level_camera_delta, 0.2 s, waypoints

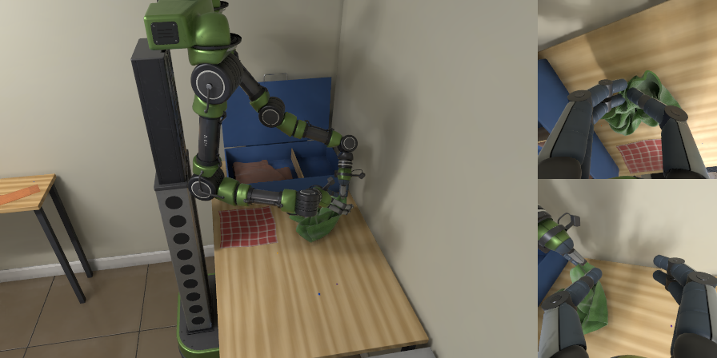R 261 894 1086, 79 50 35, 41 0 -91, 71, tips 0 -45 146, 12 43 147, -12 44 146. L 316 1039 1302, 6 100 2, -24 3 -97, 0, tips 0 8 142, 12 -9 145, -12 -10 145. Base. Camera 1963, -1 59 81, 100 1 0

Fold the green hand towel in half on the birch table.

R500500500500500500501t500500500i500500500m500500500 L497480500504510489500t500483491i500515493m500516493 B500500500
